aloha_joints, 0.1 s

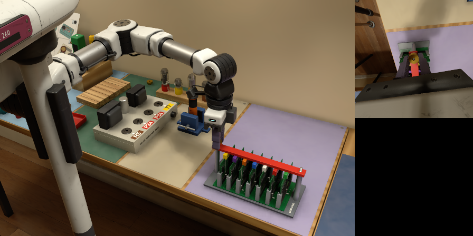R joints 13 93 89 110 86 90 154, 419 -435 124, 0 0 -100, 99 -11 0, 25. Torso joints 642. Base. Camera -398 -576 751, 80 25 -55, 27 -96 -4
[0.219, 1.632, 1.548, 1.922, 1.510, 1.572, 2.680, 0.22, 0.642, 0.000, 0.000, 0.000]

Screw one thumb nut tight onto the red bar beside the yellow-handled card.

[0.220, 1.624, 1.541, 1.924, 1.514, 1.581, 2.685, 0.37, 0.641, 0.000, 0.000, 0.000]
